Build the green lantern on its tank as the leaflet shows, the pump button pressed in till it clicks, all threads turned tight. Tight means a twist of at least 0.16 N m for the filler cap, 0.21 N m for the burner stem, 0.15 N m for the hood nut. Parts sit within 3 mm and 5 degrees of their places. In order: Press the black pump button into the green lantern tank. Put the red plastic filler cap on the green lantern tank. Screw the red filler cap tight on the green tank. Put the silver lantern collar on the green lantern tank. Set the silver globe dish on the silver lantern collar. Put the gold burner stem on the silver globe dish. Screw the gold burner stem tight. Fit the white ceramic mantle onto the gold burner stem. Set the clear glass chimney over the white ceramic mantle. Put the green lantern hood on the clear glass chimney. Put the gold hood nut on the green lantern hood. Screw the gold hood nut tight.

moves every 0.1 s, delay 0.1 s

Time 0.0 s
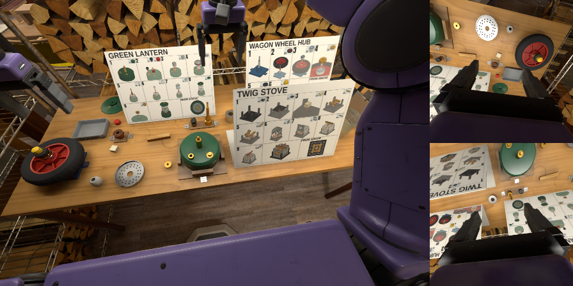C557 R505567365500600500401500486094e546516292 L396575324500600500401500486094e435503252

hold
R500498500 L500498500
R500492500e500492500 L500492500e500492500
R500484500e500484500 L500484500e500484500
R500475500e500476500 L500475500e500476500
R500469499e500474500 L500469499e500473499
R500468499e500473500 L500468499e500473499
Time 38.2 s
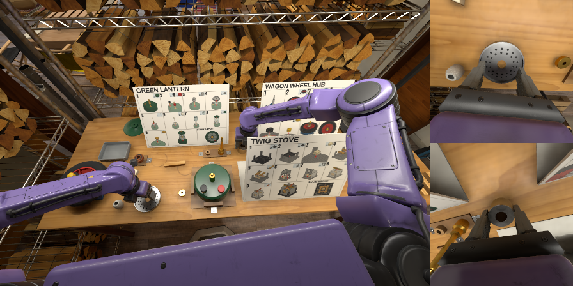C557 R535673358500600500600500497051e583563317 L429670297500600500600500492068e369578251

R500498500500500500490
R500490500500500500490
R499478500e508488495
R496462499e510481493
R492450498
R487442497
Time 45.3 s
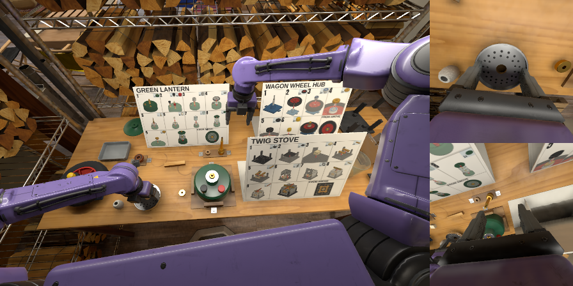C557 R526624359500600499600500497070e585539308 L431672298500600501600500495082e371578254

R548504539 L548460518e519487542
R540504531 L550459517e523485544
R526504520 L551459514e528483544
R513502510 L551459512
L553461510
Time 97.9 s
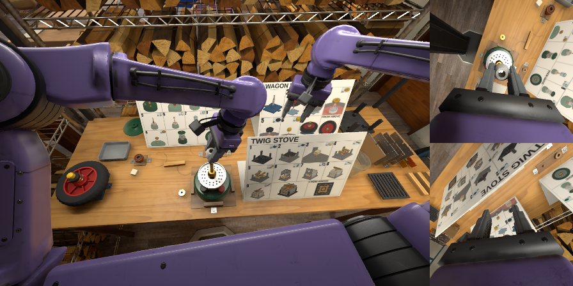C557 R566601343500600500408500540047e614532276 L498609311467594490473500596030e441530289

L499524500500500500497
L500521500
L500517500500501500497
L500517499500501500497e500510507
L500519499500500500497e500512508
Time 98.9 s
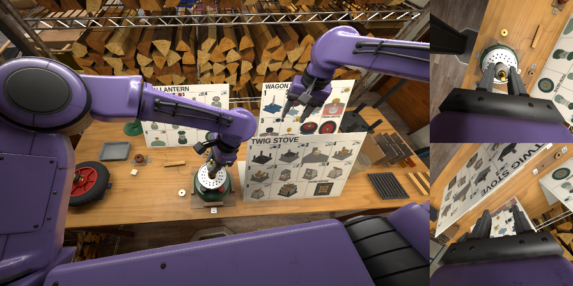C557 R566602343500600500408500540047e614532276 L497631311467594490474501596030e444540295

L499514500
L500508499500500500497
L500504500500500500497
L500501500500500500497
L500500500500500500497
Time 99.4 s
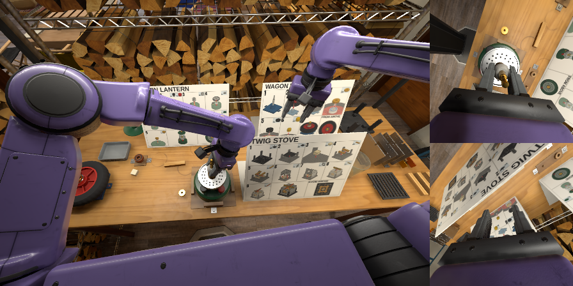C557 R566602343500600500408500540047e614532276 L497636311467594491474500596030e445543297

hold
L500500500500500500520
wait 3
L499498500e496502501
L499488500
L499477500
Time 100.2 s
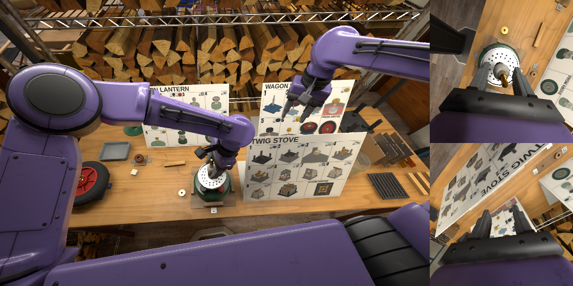C557 R566602343500600500408500540047e614532276 L497635311466594491473500596050e445543297

L500469500500500499500
L497469499500500498500
L486478496501500496500e475487493
L471489495502500495500e458491494
L453500495502500493500
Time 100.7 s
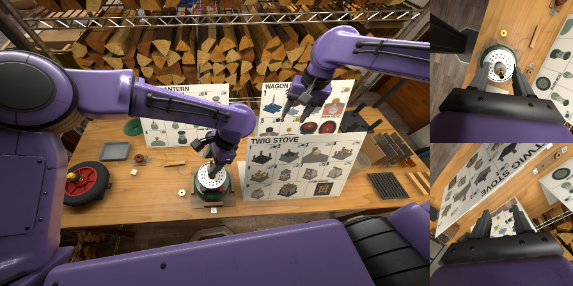C557 R565602344500600500408500540047e614532277 L496625311469595491474500596050e440537294

L441506498502500492500
L435510503502500491500e425508483
L435513509502500491500e425516479
L438519517502500491500e430525478
L442524522502500491500e438530477
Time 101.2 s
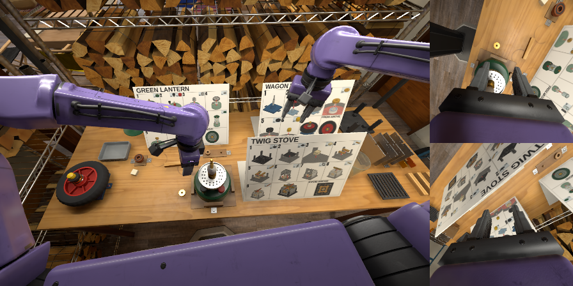C557 R566602343500600500408500540047e614532277 L473627311481598495474500596050e412538288

L445529524502500491500
L448532521503500491500
L457530515503500491500
L468524508503500492500
L482514503502500495500
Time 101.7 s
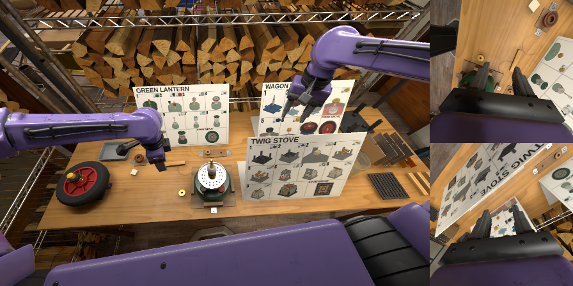C557 R566602343500600500408500540047e614532276 L450639320495600498474501597050e388551278

L493506501
hold
hold
hold
B500500499
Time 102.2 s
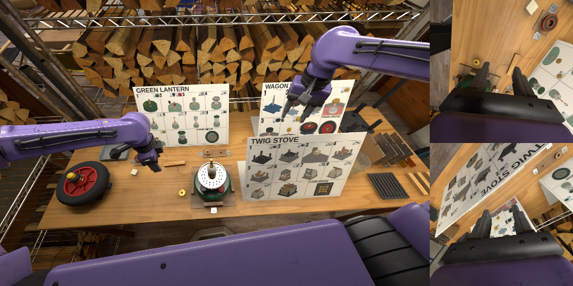C557 R566602343500600500408500540047e614532276 L445642321499600500474500597050e383555274

B502500492
B505500477
R501500500 L501500501 B509500460
R503501501 B512499446
B514499437
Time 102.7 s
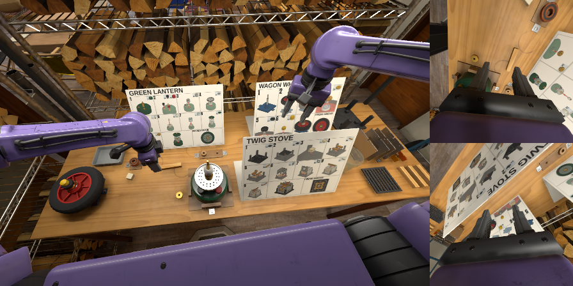C556 R566601344500600500408500540047e615532277 L445642321499600500474500597050e384555275

R502501500 L502500501 B515499430
R501500499 B516499428
B516499429
B514499436
B512499445
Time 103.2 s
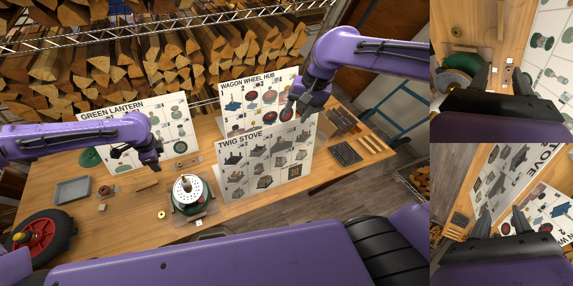C557 R566602343500600500408500540047e615532276 L445642321499600500474500597050e384555275

B509500458
R499499499 B505500474
R498499499 L498500499
R497499499 L497500498
hold
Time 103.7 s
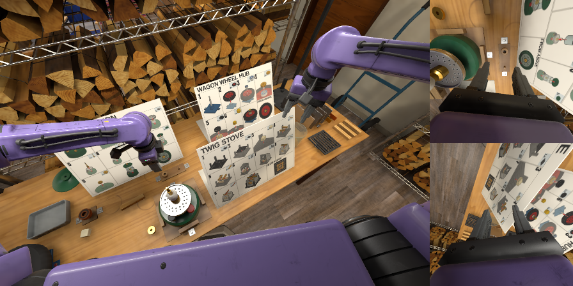C557 R566602343500600500408500540047e614532276 L445642321499600500474500597050e383555274

hold
hold
R506504503500490500511 L490499497500500500503 B500500500
R512509504500479500500 L478497492
R524516509500463500500 L460495486
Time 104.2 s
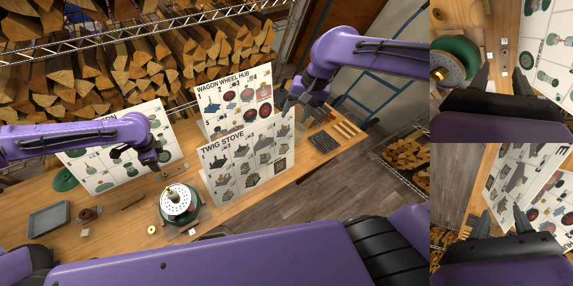C557 R566602344500600500408500538058e614532276 L444642321499600500474500597053e383555274

R534523514500451500500e521539503 L448494481e468512451
R543528519500443500500e521544504 L440495478e467519440
R547531523500440500500e517542505 L438496477
R548533525500439499500 L437496477
R546534527501438499500 L436497477
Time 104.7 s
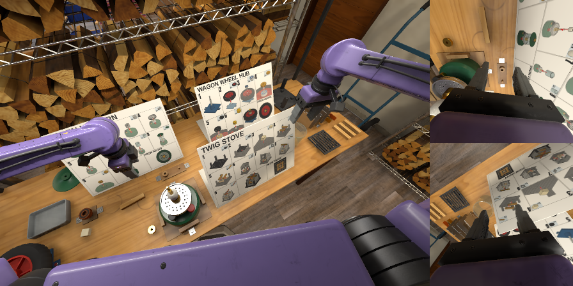C557 R580611350499600500405499470058e622547278 L423640313500600500474500596053e371560253

R542537528501438499500 L435498477
R537539529501437500500 L434499478
R531543529501437500500 L434500479
R525547529501437499500 L434501481
R517550528501439499500e487517526 L433503483
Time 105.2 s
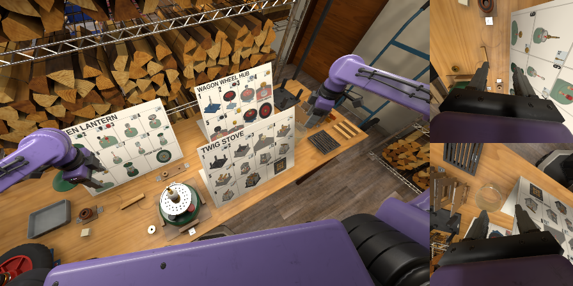C557 R598627362499600499467499406058e622556284 L396639304500600500474500597053e366575226

R509550525501443499500e486520526 L432504485
R502543519501453500500 L432507488
R499533513502464500500 L432509492
R498519507502479500500 L433513499
L434517505500500500500
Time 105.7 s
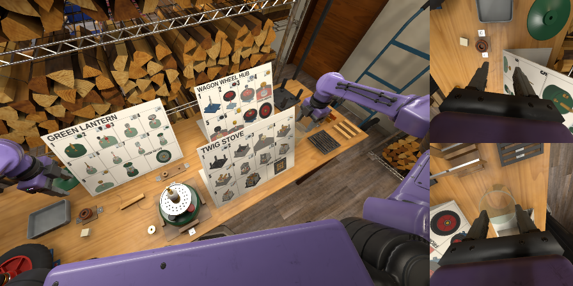C557 R602647371500600499543499410058e617563294 L368641298500600500474500597053e369584214

L438521515
L442526523
L449530532500500501500
L455533538
L464535543e508477582
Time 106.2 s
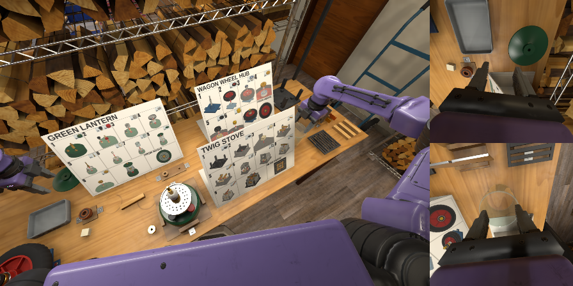C557 R602649372500600500551500414058e616564295 L342651304502600499474501597053e366574228

L474537544
L485537537
L492532526
L497521514
hold
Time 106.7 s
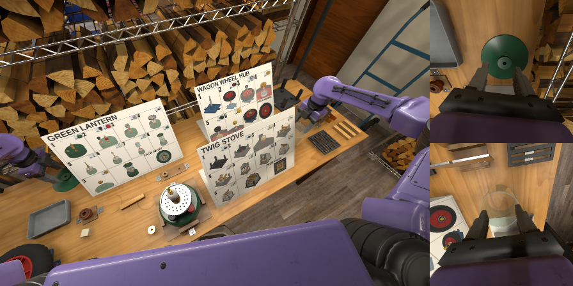C557 R602649372500600500551500414058e616564294 L332667319501600498474502597053e372572258

hold
hold
hold
L499509499
L499517498
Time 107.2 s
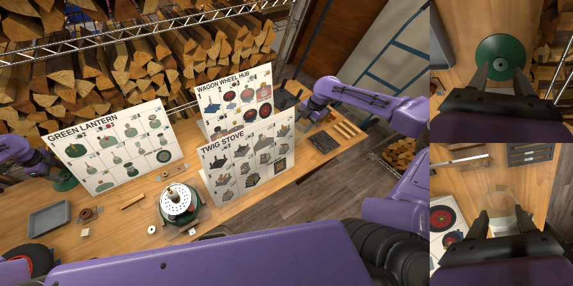C557 R602649372500600500551500414058e616564295 L331669321500600499474501597053e372574260

L500522498
L501520500
L500513500
hold
R500500500
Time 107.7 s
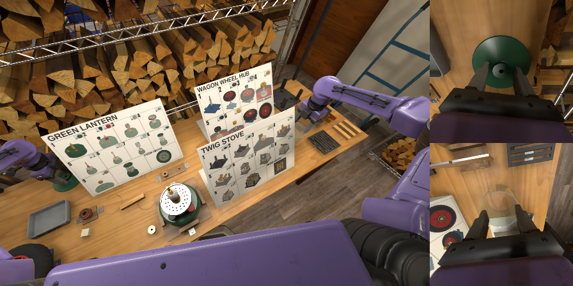C557 R602649372500600500551500414058e616564295 L331676321500600499474501597053e374578263

hold
L500500500500500500460
L500500500500500500460
L500500500500500500464
hold
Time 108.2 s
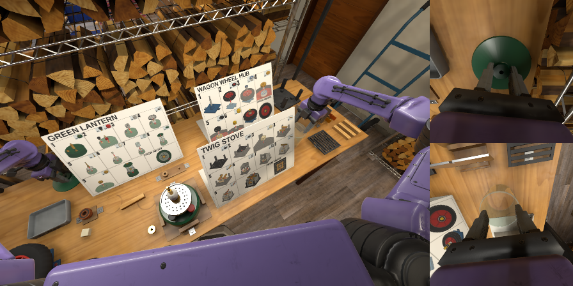C557 R602649372500600500551500414058e616564295 L331677321500600500474501597034e374579263

L500498499
L500491499
L500481496
L502469487
L504461475
L508455464
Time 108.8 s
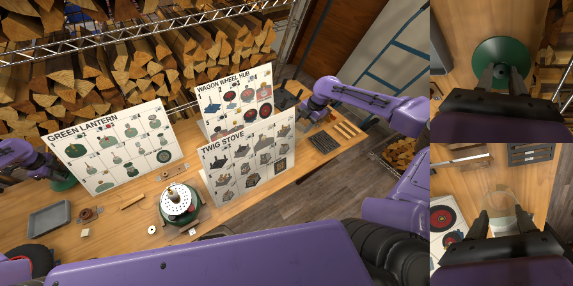C557 R602649372500600500551500414058e616564294 L331672319500600500474500597034e372574259

L513452459e484495423
L519452459
L525452462
L531452467
L536452472
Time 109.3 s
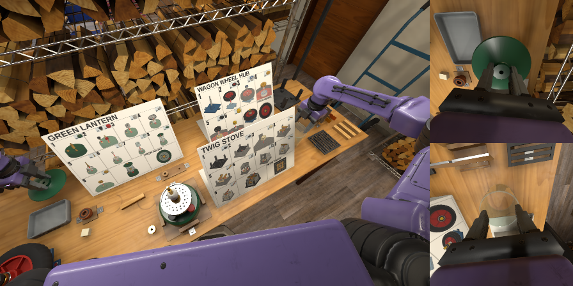C557 R602649372500600500551500414058e616564295 L337652304500600500474500597034e366574228

L542454479
L548458486
L554464495
L558469503
L561476512
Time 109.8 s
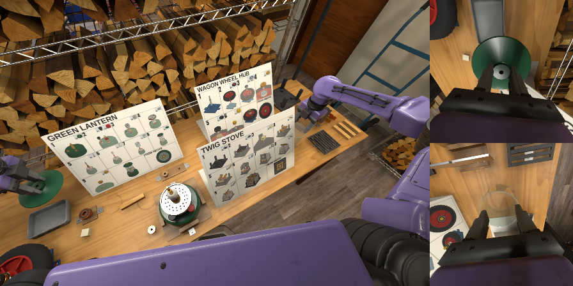C557 R602649372500600500551500414058e616564295 L355633295500600501474499596034e370586213

L562481519
L562488525
L561492528
L559498530
L556501530
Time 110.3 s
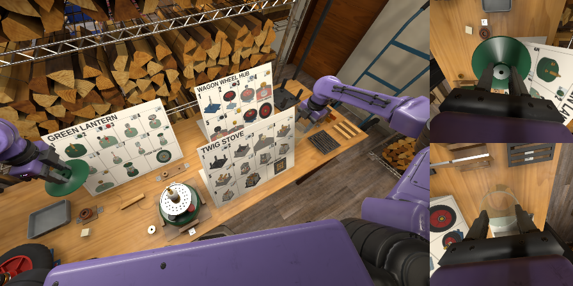C557 R602649372500600500551500414058e616564295 L381625303500600500474500596034e367578221

L547504526
L535505521
L520505512
hold
hold
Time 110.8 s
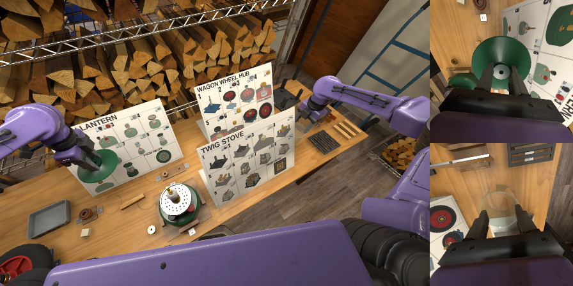C557 R601649372500600500551500414058e616564294 L399627313500600499474501597034e367566236

hold
hold
R496508501
R492516501
R492522501
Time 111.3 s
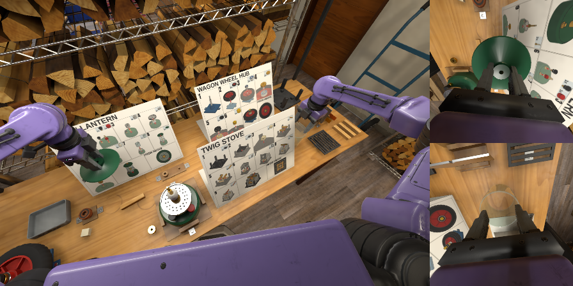C557 R601650372500600500551500414058e616564295 L400627314500600500474500597034e367566237

R495521500
R499514500
R500507499500499500520 L501499500
R500501500500498500500
R500500499500497500500
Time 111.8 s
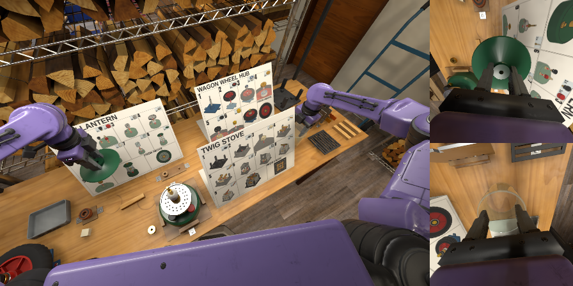C557 R599657372500600500551500414058e614566297 L400627314500600500474501597034e367566237

hold
R500500500
hold
R500498500
R500489500
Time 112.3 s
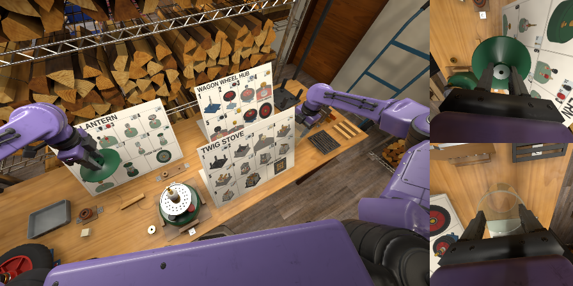C557 R599657372500600500553500415072e614566298 L400627314500600500474500597034e367566237

R500476500
R500458500
R501445500e508484487
R502437500e508485487
R503434501
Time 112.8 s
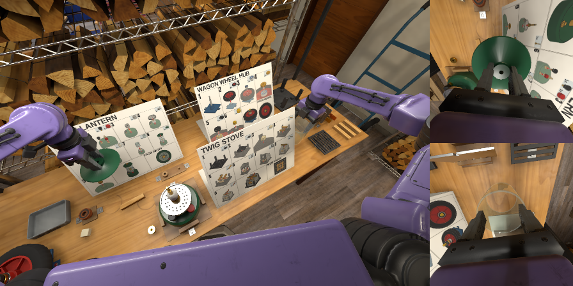C557 R599646372501600500553500415072e616562295 L400627314500600499474501597034e367566237

R505433502
R506432502
R506432502
R506432502
R505432502
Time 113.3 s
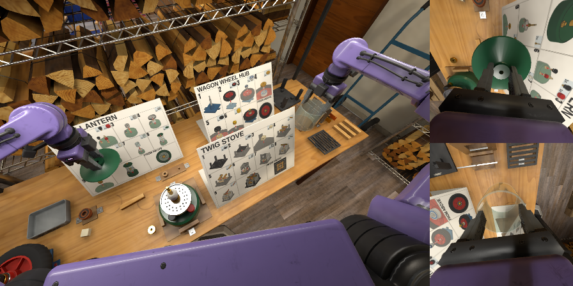C557 R601617373500600500553500415072e617554290 L400627314500600499474501597034e367566237

R503433501e491480502
R496436498
R487442493
R473451487
R460460481
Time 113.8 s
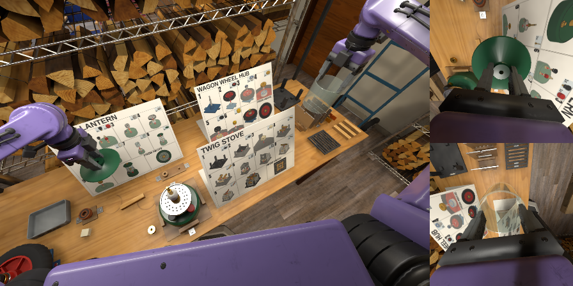C557 R601590372500600500553500415072e614546290 L400627314500600500474501597034e367566237

R449469477
R443476474
R440482473e494485494
R440487473
R441490473
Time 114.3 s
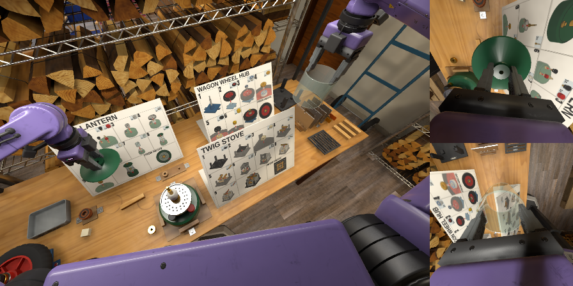C557 R581577363501600501553500415072e612537286 L400627314500600499474501597034e367566237

R443493474
R452496477
R463499482
R478500489
hold
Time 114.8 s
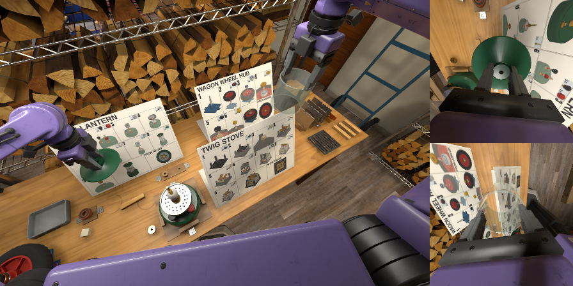C557 R559574353501600500553500415072e607531286 L400627314500600500474501597034e367566237

hold
hold
hold
hold
hold
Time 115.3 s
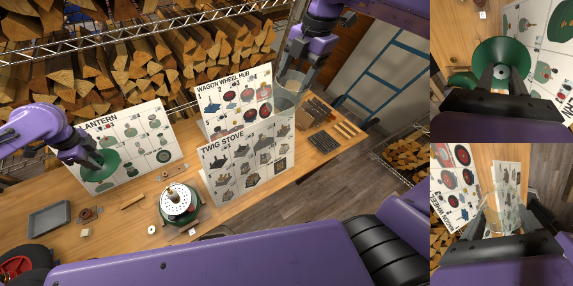C557 R556575352501600500553500415072e606530286 L400627314500600500474501597034e367566237

B500500501
B499500503
B499500505
B498500507
B498500509
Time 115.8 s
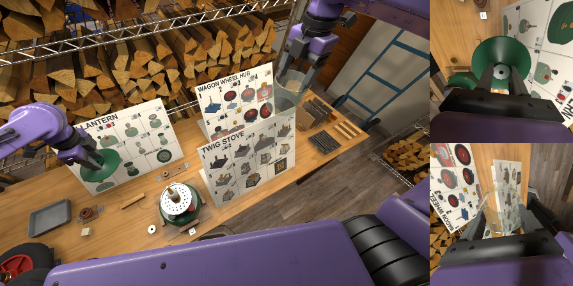C557 R556575352501600500553500415072e606530286 L400627314500600499474501597034e367566237

B497500511
B497500512
B497500513
B497500515
B496500516
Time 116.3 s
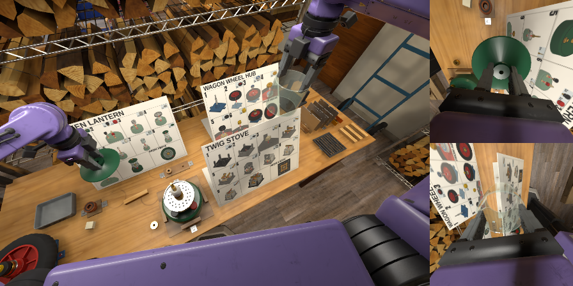C557 R556575352501600500553500415072e606530286 L400627314500600500474501597034e367566237

B496500517
B495500518
B495500519
B495500519
B496500518
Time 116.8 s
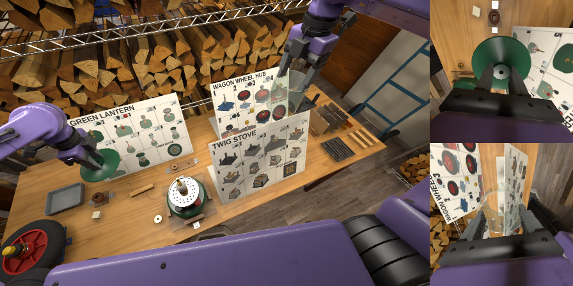C557 R556575352501600500553500415072e606530286 L400627314500600500474501597034e367566237

B496500518
B495500518
B495500518
B496500518
B496500517
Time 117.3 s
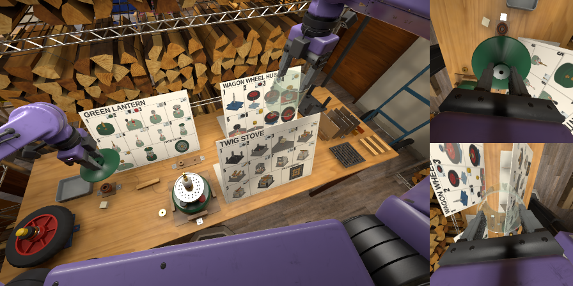C557 R556575352501600500553500415072e606530285 L400627314500600499474501597034e367566237

B496500515
B496500514
B497500512
B498500511
B498500509
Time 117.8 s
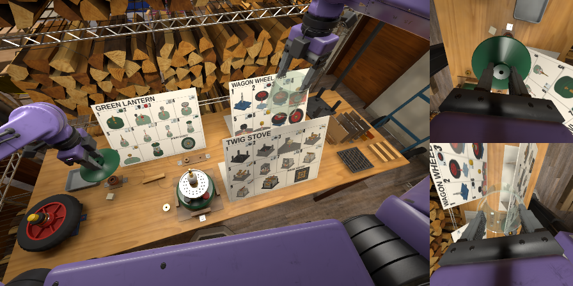C557 R556575352501600500553500415072e606530286 L400627314500600500474501597034e367566237

B498500508
B499500505
B499500503
hold
B499500502
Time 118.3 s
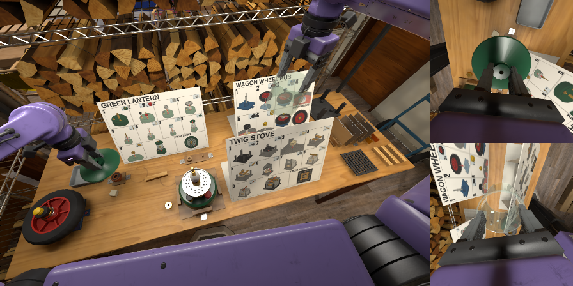C557 R556575352501600500553500415072e607530286 L400627314500600500474500597034e367566237

B499500505
B498500509
B497500512
B497500515
B496500517
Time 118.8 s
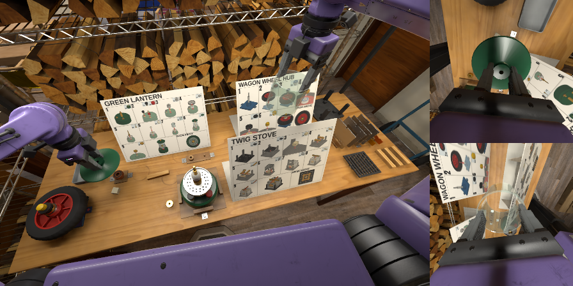C557 R556575352501600500553500415072e606530285 L400627314500600499474501597034e367566237

B496500517
B495500517
B496500516
B496500515
B497500512
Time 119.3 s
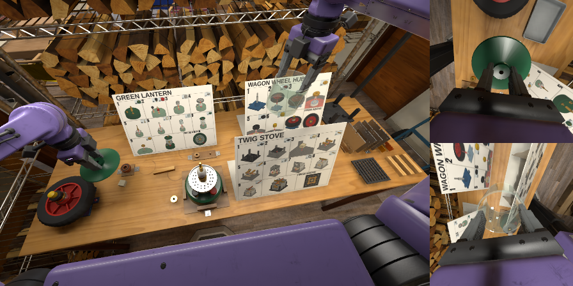C557 R556575352501600500553500415072e606530286 L400627314500600500474501597034e367566237

B498500509
hold
hold
hold
hold
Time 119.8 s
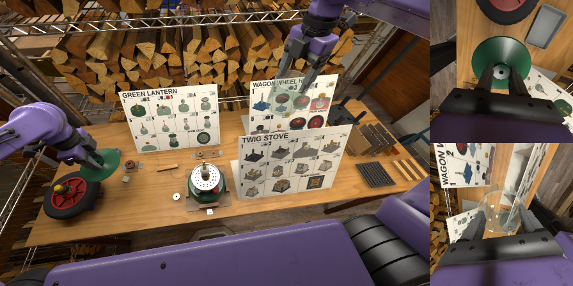C557 R556575352501600500553500415072e607530286 L400627314500600500474500597034e367566237

hold
hold
R490501493
R479503485
R464504475
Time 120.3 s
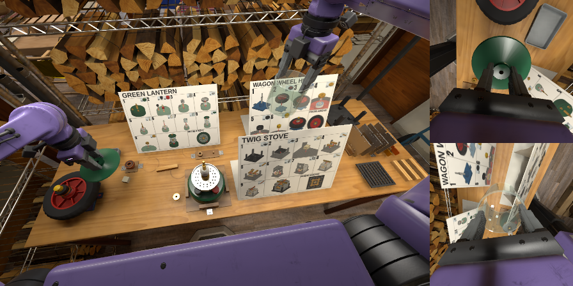C557 R556575352501600500553500415072e606530286 L400627314500600500474501597034e367566237

R453504468
R445504463
R442505461e480485503
R442506461
R442507461
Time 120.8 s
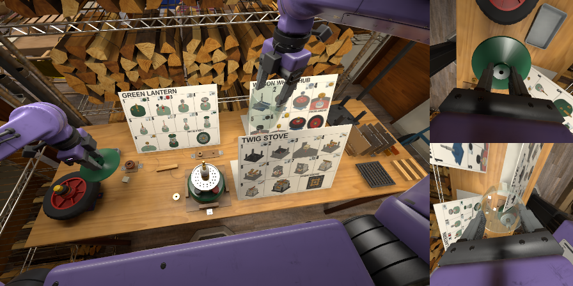C557 R536577339501600500553500415072e601524285 L400627314500600500474501597034e367566237

R442509462
R442510461
R442512461
R443514461e461488507
R446516464
